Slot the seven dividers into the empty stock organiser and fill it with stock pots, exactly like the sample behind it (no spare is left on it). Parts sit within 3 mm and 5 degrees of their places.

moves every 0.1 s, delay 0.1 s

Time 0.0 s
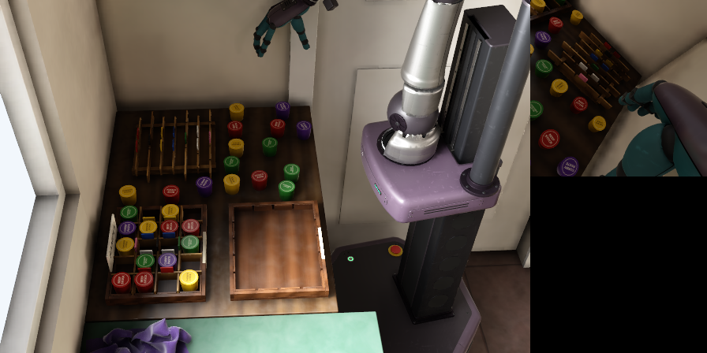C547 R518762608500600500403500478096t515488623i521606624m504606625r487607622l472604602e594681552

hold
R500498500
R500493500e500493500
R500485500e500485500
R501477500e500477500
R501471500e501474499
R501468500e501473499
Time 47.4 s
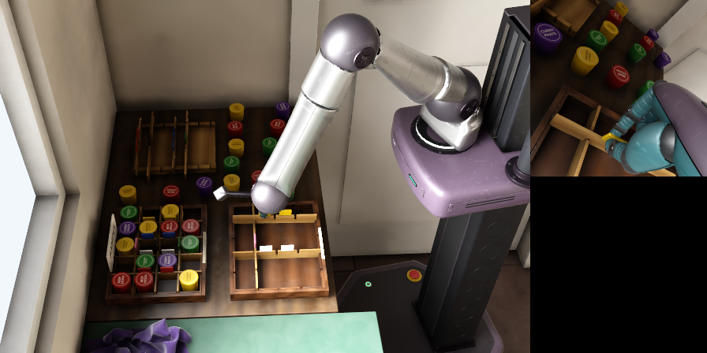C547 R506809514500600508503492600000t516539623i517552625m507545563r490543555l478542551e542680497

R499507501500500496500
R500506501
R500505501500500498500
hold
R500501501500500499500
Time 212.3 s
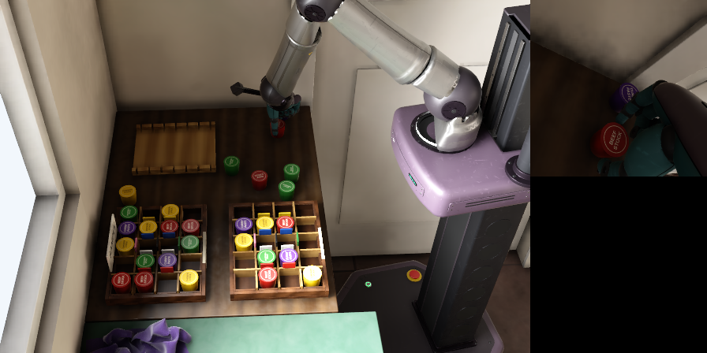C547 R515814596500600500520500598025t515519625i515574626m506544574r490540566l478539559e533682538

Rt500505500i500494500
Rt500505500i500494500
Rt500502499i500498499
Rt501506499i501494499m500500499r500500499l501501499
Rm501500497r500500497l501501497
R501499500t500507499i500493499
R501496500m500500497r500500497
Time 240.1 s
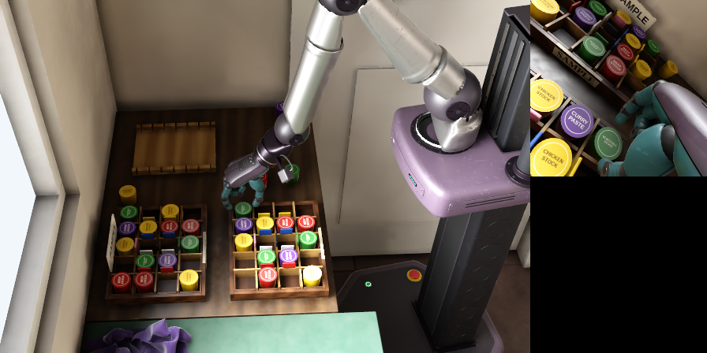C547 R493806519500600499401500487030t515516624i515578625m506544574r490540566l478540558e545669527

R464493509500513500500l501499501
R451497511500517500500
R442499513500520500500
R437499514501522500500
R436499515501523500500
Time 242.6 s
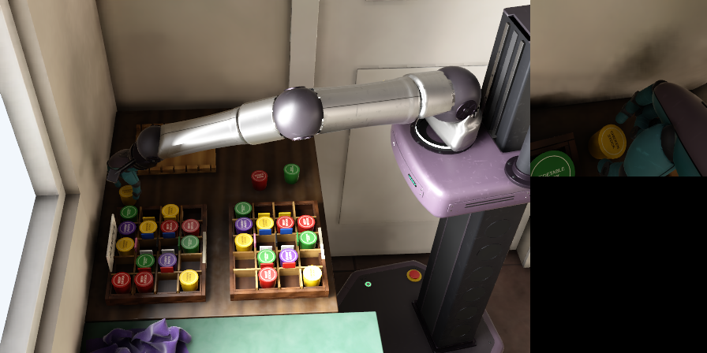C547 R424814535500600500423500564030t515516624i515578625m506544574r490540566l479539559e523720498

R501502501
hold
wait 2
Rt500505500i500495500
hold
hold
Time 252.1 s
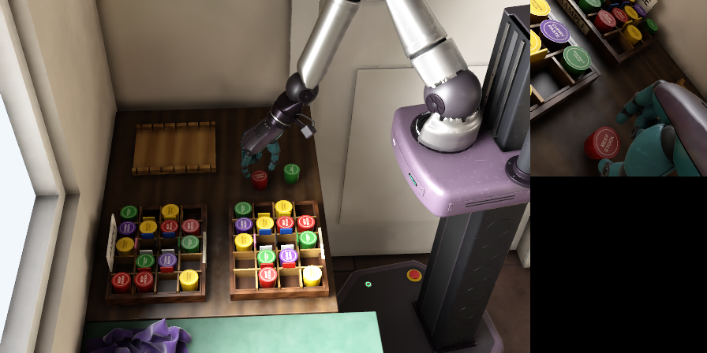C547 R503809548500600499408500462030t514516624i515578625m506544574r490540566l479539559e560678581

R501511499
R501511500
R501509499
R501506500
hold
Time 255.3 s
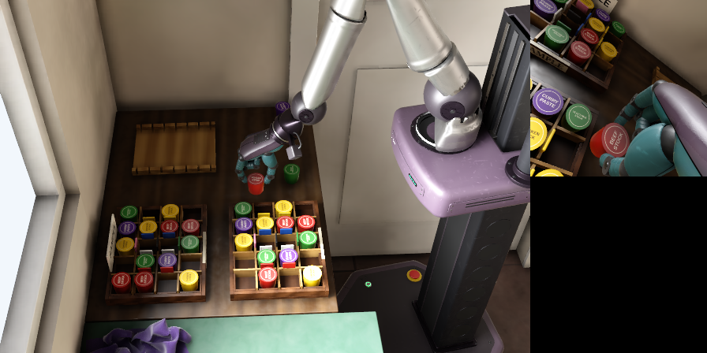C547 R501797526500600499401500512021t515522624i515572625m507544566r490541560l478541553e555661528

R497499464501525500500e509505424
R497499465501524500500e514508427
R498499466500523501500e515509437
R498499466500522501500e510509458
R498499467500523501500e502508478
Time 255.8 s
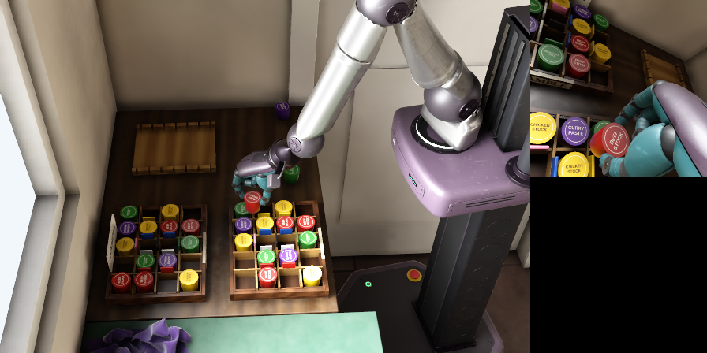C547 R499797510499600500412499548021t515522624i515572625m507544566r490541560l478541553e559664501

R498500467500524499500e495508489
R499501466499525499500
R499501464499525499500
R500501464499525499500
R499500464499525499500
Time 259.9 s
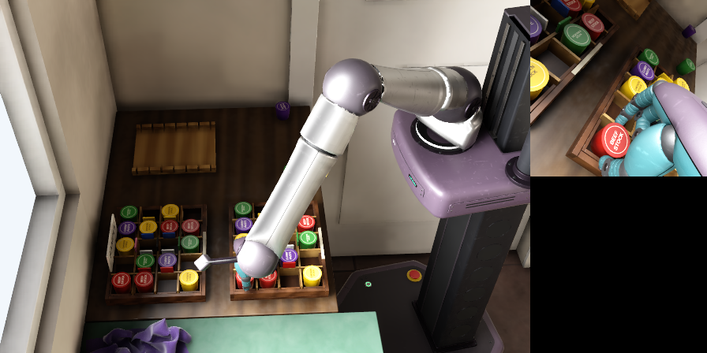C547 R496812471500600500487500599027t515518624i515575625m507544566r490541560l478541553e544691482

hold
R501498502m500500501r500499501l500500501
R501492501m500500504r500500502l501498503
R501484501m500500506r500500503
R502472502m500500506r500501503l501499503e509482505
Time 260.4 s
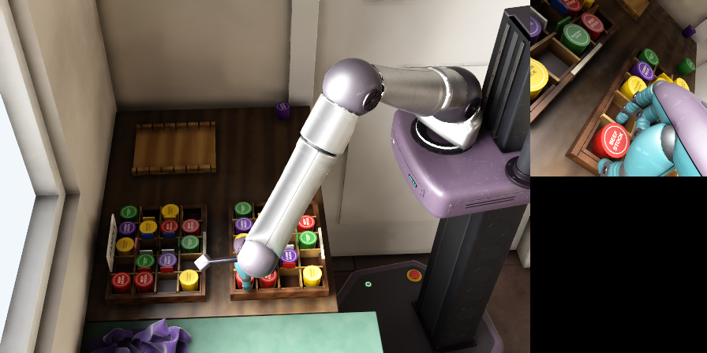C547 R496811471500600500487500599030t515516624i515578625m507543568r490541561l479540555e544690482

R504462503500499500500r500500502l500500502e514474509
R512455507500495500500m500500502r500500502l500500502e521465513
R522453511500491500500m500500501l500500502e527458518
R533454516500487500500r500500502e535453522
R541457520500484500500m500500501r500499501
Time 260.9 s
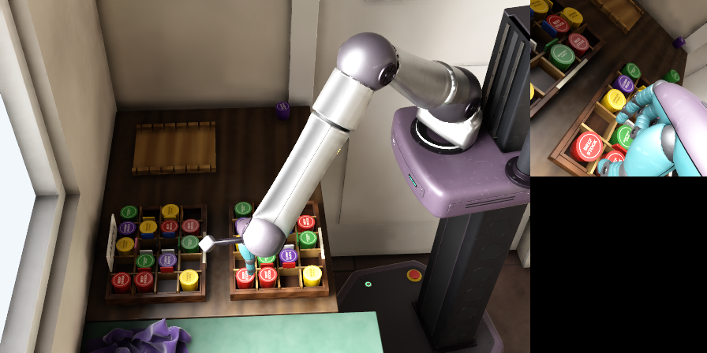C547 R500794474500600500481500598030t515516624i515578625m506543574r490541565l479539559e554674488

R546459523500482500500r500499501l500500501
R549461525501482500500
R548465524501482499500
R545470522501483499500
R535479518500486499500
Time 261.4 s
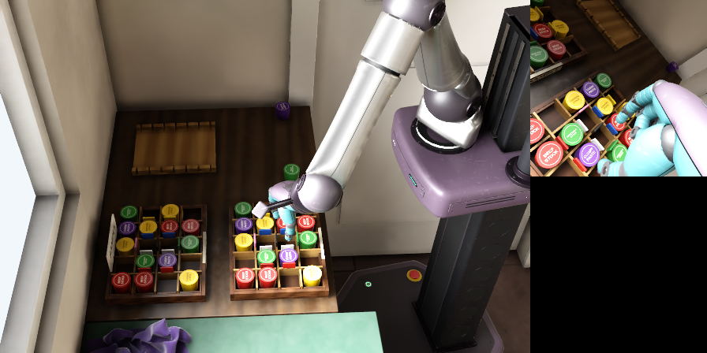C547 R520778482500600500456500590030t515516624i515578625m506543574r490540566l478539560e573656502

R526489514500490500500
hold
R507499504
hold
hold
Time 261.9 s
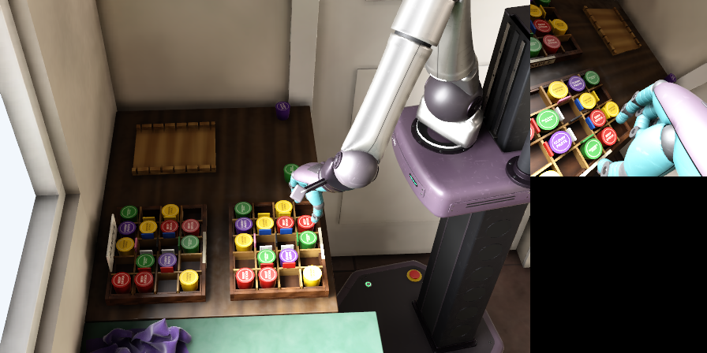C547 R528774486500600500446500584030t515516624i515578625m506543574r490540566l478539560e579653507

hold
hold
hold
hold
hold
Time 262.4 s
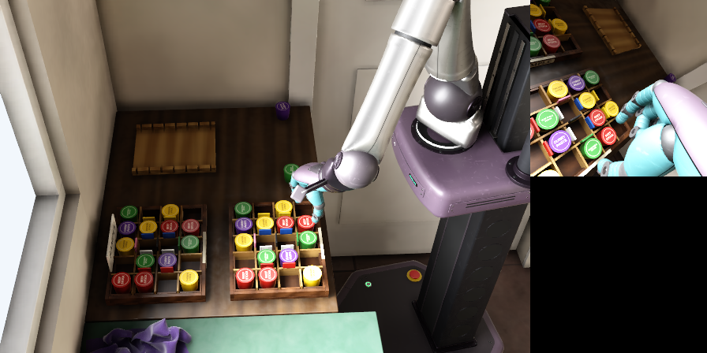C547 R528774486500600500447500585030t515516624i515578625m506543574r490540566l478539560e579653507

hold
hold
hold
hold
hold
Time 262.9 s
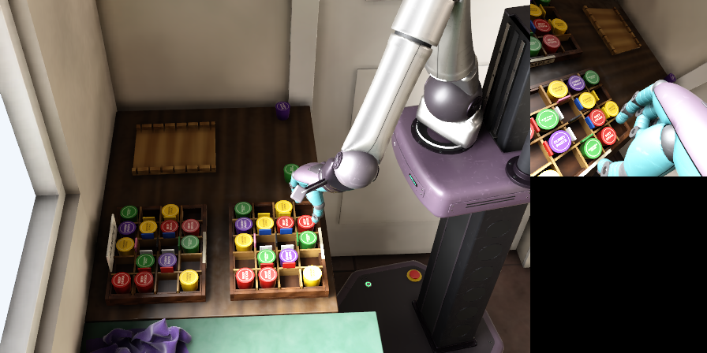C547 R528774486500600500447500585030t515516624i515578625m506543574r490540566l478539560e579653507

done
